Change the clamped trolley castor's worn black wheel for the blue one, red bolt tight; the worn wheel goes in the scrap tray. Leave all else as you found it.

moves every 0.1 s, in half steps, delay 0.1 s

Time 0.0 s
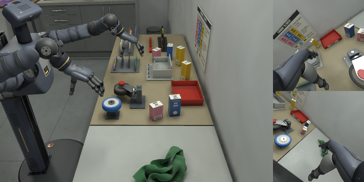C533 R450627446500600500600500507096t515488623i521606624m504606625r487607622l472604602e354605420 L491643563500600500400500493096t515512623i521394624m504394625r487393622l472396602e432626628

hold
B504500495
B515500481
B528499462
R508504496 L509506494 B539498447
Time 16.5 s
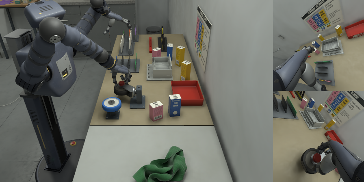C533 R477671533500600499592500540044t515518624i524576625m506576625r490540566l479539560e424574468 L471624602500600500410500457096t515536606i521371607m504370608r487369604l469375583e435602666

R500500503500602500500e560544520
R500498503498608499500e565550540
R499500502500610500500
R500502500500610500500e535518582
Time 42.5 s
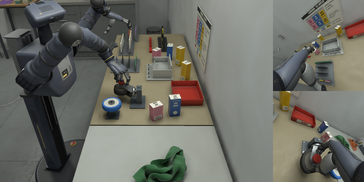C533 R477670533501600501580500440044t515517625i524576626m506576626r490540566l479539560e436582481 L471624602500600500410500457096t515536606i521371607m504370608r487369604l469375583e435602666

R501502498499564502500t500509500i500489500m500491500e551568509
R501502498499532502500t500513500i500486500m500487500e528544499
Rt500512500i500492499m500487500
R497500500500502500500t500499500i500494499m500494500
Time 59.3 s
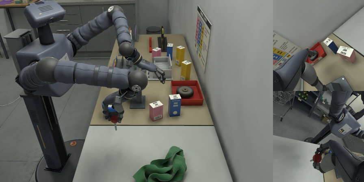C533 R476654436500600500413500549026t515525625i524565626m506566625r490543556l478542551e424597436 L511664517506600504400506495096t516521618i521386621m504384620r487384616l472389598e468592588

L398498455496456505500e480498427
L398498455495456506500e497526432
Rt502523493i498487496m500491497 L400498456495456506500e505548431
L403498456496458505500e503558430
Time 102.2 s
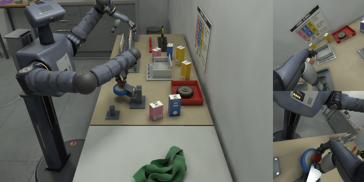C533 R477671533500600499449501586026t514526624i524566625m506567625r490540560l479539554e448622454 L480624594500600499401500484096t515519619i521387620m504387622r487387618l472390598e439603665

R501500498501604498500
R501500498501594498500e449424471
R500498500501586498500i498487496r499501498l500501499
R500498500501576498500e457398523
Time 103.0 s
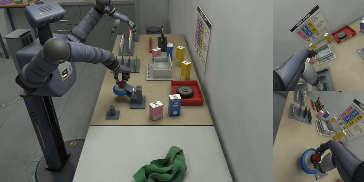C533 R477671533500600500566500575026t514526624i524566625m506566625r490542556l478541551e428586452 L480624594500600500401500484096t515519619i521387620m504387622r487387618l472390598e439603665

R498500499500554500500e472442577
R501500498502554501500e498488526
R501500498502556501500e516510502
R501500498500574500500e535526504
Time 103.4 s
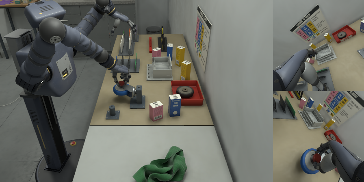C533 R477671533500600500593500538026t515526624i524566625m506566625r490543556l478542551e424574467 L480624594500600499401500484096t515519619i521387620m504387622r487387618l472390598e439603665

R500500500500596500500e553540516
R500500500500608500500e559540538
R501500498500610500500
R500500500500608500500
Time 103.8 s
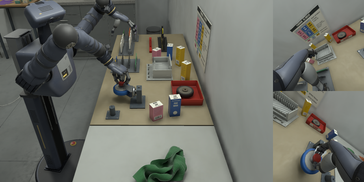C533 R477671533500600500596500472026t514525624i524566625m506566625r490543556l478542551e433580472 L480624594500600499401500484096t515519619i521387620m504387622r487387618l472390598e439603665

R500500500499608502500t502517495i498491497m500493497e542534567
R500500500499600502500t501507499i499496499m500497499e561570532
R500500500502586501500t500499500i500501500m500501500e562582512
R498500499502554501500t501498500i500502500m500501500e538554504
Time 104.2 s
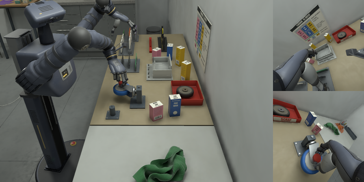C533 R477671533500600500549500413027t513525624i524566625m506567625r490543556l478542551e442588485 L480624594500600499401500484096t515519619i521387620m504387622r487387618l472390598e439603665

R498500499499520502500t501497500i500503500m500503500
Rt501496500i500504500m500504500
R500500500500500500500t501493500i500508500m500508500r500498503l500499501
Rt501496500r500498506l501498505
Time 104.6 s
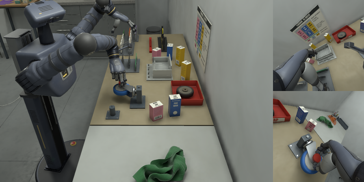C533 R477671533500600500534500406035t514521624i524570625m506570625r490543556l478542551e447595486 L480624594500600499401500484096t515519619i521387620m504387622r487387618l472390598e439603665

Rr500498506l500498504
R498500499500498500500r500500503l501498504
R497500500500472500500r500500502l501498503e508518473
R500500500500438500500r500500502l501499503
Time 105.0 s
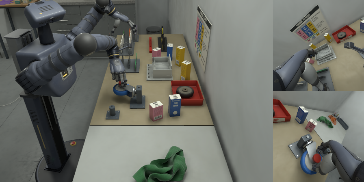C533 R477671533500600500543500409044t515517624i524576625m506576625r490540562l479539556e448596484 L480624594500600499401500484096t515519619i521387620m504387622r487387618l472390598e439603665

R501500498500416500500
R498500499502402501500r500500502
R498500499502398501500r500500502l500501501
R500500500501398498500r500500502e474514402
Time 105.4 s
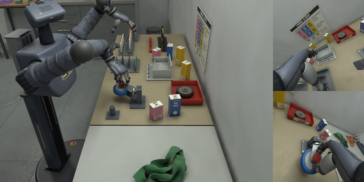C533 R477671533499600500587501451044t515517624i524576625m506576625r490540564l479538558e446597472 L480624594500600499401500484096t515519619i521387620m504387622r487387618l472390598e439603665

R500500500501396498500l500501501
R498500499500396500500l500500501e467534402
R498498499502404501500
R500500500502410501500
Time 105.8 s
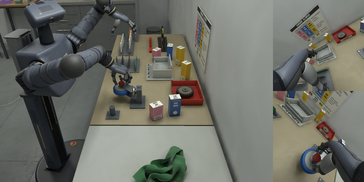C533 R477671533500600499596500527044t515517624i524576625m506576625r490540566l479539559e440602451 L480624594500600499401500484096t515519619i521387620m504387622r487387618l472390598e439603665

R503500500503416500500e479536449
R503500500503422500500
R500500500500426500500
R500500500500424500500e514574485
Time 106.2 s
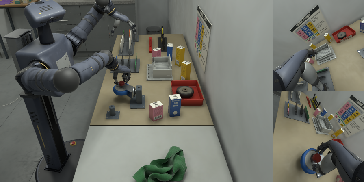C533 R477671533500600500562500578044t515517624i524576625m506576625r490540566l478539560e435610440 L480624594500600499401500484096t515519619i521387620m504387622r487387618l472390598e439603665

R502500501500418500500e526606495
R501502498500414500500e533610513
R501502498500406500500
R500500500500400500500
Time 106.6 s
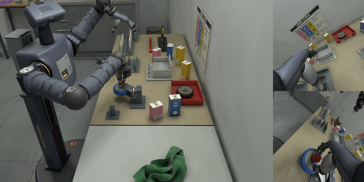C533 R477671533500600500504500600044t515517624i524576625m506576625r490540566l478539560e440630439 L480624594500600499401500484096t515519619i521387620m504387622r487387618l472390598e439603665

R500500503500396500500
R500500503500396500500
R500500500498396499500e541490584 Le501500498
R500500500500396497500e534476584
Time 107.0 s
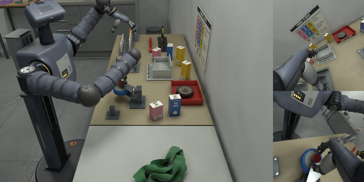C533 R477671533500600500425499566044t515517624i524576625m506576625r490540566l478539560e452637458 L480624594500600500401500484096t515519619i521387620m504387622r487387618l472390598e439603665

R500500500500396497500e527456583
R499502502498398499500e517428581
R500500500498410499500e510428573
R501498498498426499500t500505500i500495500m501495500e502442557
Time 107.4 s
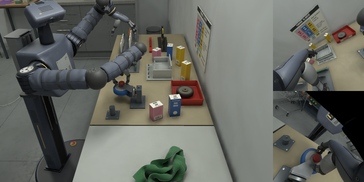C533 R477671534500600501400500497044t515517624i524576625m506576625r490540566l478539560e456624475 L480624594500600499401500484096t515519619i521387620m504387622r487387618l472390598e439603665

R501500498498456499500t500512500i500488500m501488500
R501500498498484499500i500488500m500488500
Rt500504500i500498500m500499500
Rt501507498i499498499m500498498r500500499l500500499
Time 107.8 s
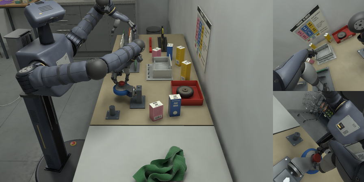C533 R477671533500600500403500477028t515524625i524568626m506567626r490540566l478539560e456621480 L480624594500600499401500484096t515519619i521387620m504387622r487387618l472390598e439603665

Rt502518495i498493497m500493496r500500497l501500497
R500500500500508500500t503526491i498487496m499487495
R498500499500538500500m499488495r500500497l501501497e495496476
R498500499500568500500t503526491i498485496m499486495r500500497l501501497
R498498499500588500500e484498432
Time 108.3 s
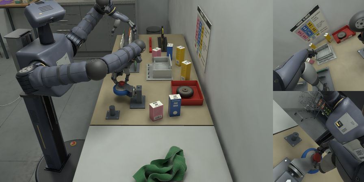C533 R477671533500600500400500497026t515527624i524568625m506567625r490540563l479539556e456621475 L480624594500600499401500484096t515519619i521387620m504387622r487387618l472390598e439603665

R498498499501600498500r500500497l500500498
R500500500501604498500r500500497l500500498e468490410
R500500500502604501500e460478414
R500500500502602501500r500501497l500501498
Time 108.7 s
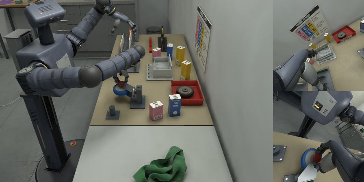C533 R477671533501600499419501559026t515527624i524568625m506567625r490540560l479540554e451620461 L480624594500600499401500484096t515519619i521387620m504387622r487387618l472390598e439603665

R500500500500602500500e447462427
R500498500501604498500
R500500500501604498500e442424464
R502500501500598500500r499501499l500501499
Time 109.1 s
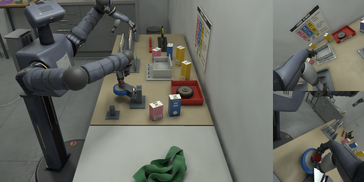C533 R477671533500600499485501599026t515527624i524568625m506567625r490541557l479541552e440611446 L480624594500600499401500484096t515519619i521387620m504387622r487387618l472390598e439603665

R502500501500592500500e444370543
R500500503500586500500
R499500504500582500500r500502499
R502500501500572500500
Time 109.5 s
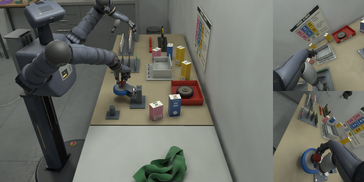C533 R477671533499600500559500581026t515526624i523567625m505567625r490542556l478542551e424575463 L480624594500600500401500484096t515519619i521387620m504387622r487387618l472390598e439603665

R503500500500548500500
R501498498498526499500
R502498497500518500500
R501500498500516500500
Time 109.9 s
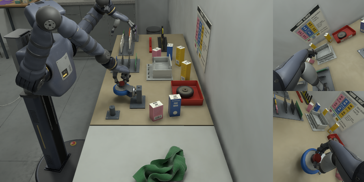C533 R477671533500600500582500558026t515526624i523567625m505567625r490543556l478542551e415564486 L480624594500600499401500484096t515519619i521387620m504387622r487387618l472390598e439603665

R498500499499516502500e489494527
R498500499499516502500e496498505
R501500498501516498500e503500492
R501500498500518497500e508504483
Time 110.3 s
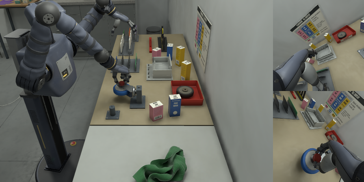C533 R477671533499600500587501550026t515526624i524567625m505567625r490543556l478542551e413563490 L480624594500600499401500484096t515519619i521387620m504387622r487387618l472390598e439603665

R501500498500518497500
R501500498500516500500e508506483
R503500500500516500500
R501498498500514500500t501527491m500488496e507504490
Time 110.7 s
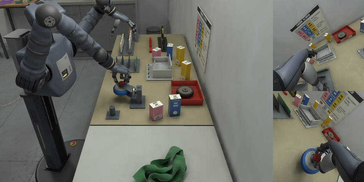C533 R477671533500600500592500538026t515526624i524567625m505566625r490543556l478542551e415564486 L480624594500600499401500484096t515519619i521387620m504387622r487387618l472390598e439603665

R501500498500518500500e511506488
R503500500500550500500e523514490
R503500500500584500500e541526496
R501500498500592500500e554536501
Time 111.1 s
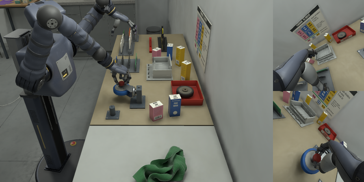C533 R477671533500600500600500508026t515526624i524567625m506566625r490543556l478542551e420567484 L480624594500600499401500484096t515519619i521387620m504387622r487387618l472390598e439603665

R501500498499586502500e559542505
R501500498499578502500e560546508
R500500497500572500500e557550508
R498500496500564500500e552548507
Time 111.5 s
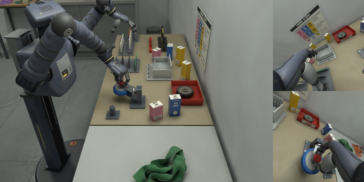C533 R477671534500600500588500453026t510526624i524566625m506567625r490543556l478542551e430574485 L480624594500600499401500484096t515519619i521387620m504387622r487387618l472390598e439603665

R498500496499556502500t510527491i498488496m500487495e545546507
R500500497499546502500e536542505
R498500499499538502500t513527491e529534505
R498500499500524500500
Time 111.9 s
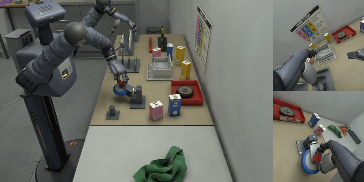C533 R477671534500600500561500421025t507527623i524565625m507567625r490543556l478542551e439584487 L480624594500600499401500484096t515519619i521387620m504387622r487387618l472390598e439603665

Rt515527491m499487494
hold
hold
Rt513522493i498490497m499489496
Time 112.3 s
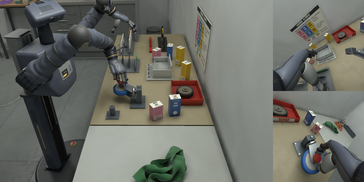C533 R477671534500600500552500415024t508527623i524565625m507567625r490543556l478542551e441586487 L480624594500600499401500484096t515519619i521387620m504387622r487387618l472390598e439603665

Rt505509499i499496499m500496499
Rt499499500i500501500m500501500
Rt499498500i500502500m500502500
Rt499497500i500503500m500503500
Rt500497500i500504500m500504500
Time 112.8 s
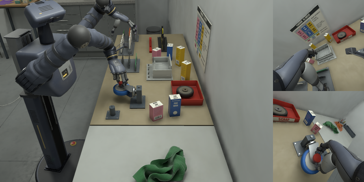C533 R477671533500600500552500415030t508524624i525568625m507569625r490543556l478542551e441586487 L480624594500600499401500484096t515519619i521387620m504387622r487387618l472390598e439603665

Rt503489500i500512500m500510500r500499502l500499501
Rt505484500i499517500m500515500r500498506l501498505
Rt506487500r500498504l500498504
Ri499507500m499507500r500499507l501498504
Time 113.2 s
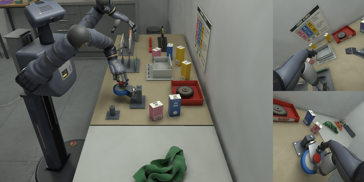C533 R477671533500600500552500415054t511512624i525581625m507581626r490542559l478540554e441586487 L480624594500600499401500484096t515519619i521387620m504387622r487387618l472390598e439603665

Rr500499505l500499505
Rr500499505
Rt501500501r500500502
Rr500500501e505510494
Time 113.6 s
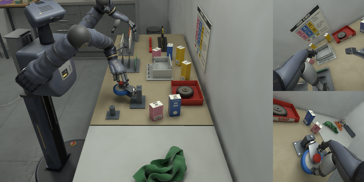C533 R477671533500600500552500415063t514508624i524585625m506585626r490540565l478539559e441586487 L480624594500600499401500484096t515519619i521387620m504387622r487387618l472390598e439603665

Re510516490
R501498498e510514490
R501496498e508512489
R498490499e506510489
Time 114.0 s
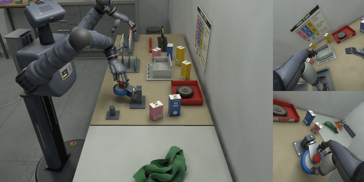C533 R477671533500600500552500415062t515508625i524585625m506585626r490540566l478539559e443589486 L480624594500600499401500484096t515519619i521387620m504387622r487387618l472390598e439603665

R498482496e503506487
R496468482e492494474
R493456467t500496500i500504500m500504500
R486448446t500490500i500511500m500511500
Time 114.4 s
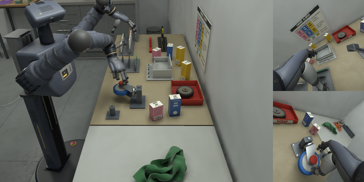C533 R476664529500600500552500415064t515508625i524586625m506586626r490540566l478539559e442588479 L480624594500600499401500484096t515519619i521387620m504387622r487387618l472390598e439603665

R482446428
R481446420
R482450418
R485458433e453484439
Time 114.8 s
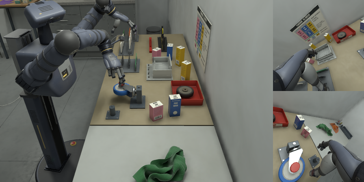C533 R473652513500600501552500415083t515498625i524596625m506596626r490540566l478539559e432583461 L480624594500600499401500484096t515519619i521387620m504387622r487387618l472390598e439603665

R489470452
R493482472
R498492486
hold
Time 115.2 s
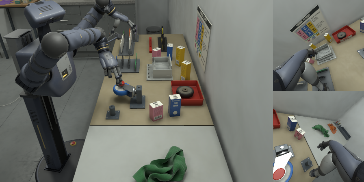C533 R471648505500600501552500415083t515498625i524596625m506596626r490540566l478539559e427582455 L480624594500600499401500484096t515519619i521387620m504387622r487387618l472390598e439603665

hold
hold
hold
hold
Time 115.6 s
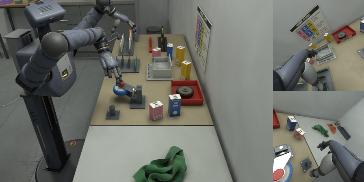C533 R471648505500600500552500415083t515498625i524596625m506596626r490540566l478539559e426582455 L480624594500600499401500484096t515519619i521387620m504387622r487387618l472390598e439603665

hold
hold
hold
hold
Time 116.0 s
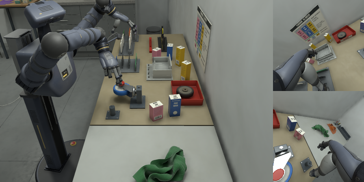C533 R471648505500600500552500415083t515498625i524596625m506596626r490540566l478539559e426582455 L480624594500600499401500484096t515519619i521387620m504387622r487387618l472390598e439603665

done
